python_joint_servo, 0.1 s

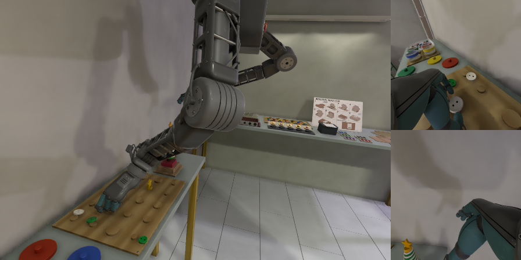R joints -65 22 20 129 93 -20 -32, 259 -304 266, 31 52 -79, 95 -20 24, 96, tips 15 -12 123, 21 106 124, 4 106 125, -13 107 122. L joints -15 29 -38 87 -31 -68 146, 316 311 12, 34 -7 -94, -19 -98 0, 27, tips 16 -18 107, 16 -76 108, 6 -43 74, -10 -40 66. Torso joints 768. Base. Camera -83 799 479, 24 -92 -30, -96 -27 7
right.servo_j([-1.137, 0.381, 0.349, 2.259, 1.618, -0.349, -0.561])
right.gripper.move(0.096)
right.move_thumb(0.015, -0.012, 0.123)
right.move_index(0.021, 0.106, 0.124)
right.move_middle(0.004, 0.106, 0.125)
right.move_ring(-0.013, 0.107, 0.122)
left.servo_j([-0.253, 0.508, -0.672, 1.512, -0.539, -1.179, 2.545])
left.gripper.move(0.027)
left.move_thumb(0.016, -0.018, 0.107)
left.move_index(0.016, -0.076, 0.108)
left.move_middle(0.006, -0.043, 0.074)
left.move_ring(-0.010, -0.040, 0.066)
torso.move(0.768)
base.move(0.000, 0.000, 0.000)

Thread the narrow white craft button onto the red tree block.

right.servo_j([-1.137, 0.382, 0.349, 2.259, 1.618, -0.350, -0.560])
left.servo_j([-0.244, 0.498, -0.674, 1.483, -0.546, -1.164, 2.552])
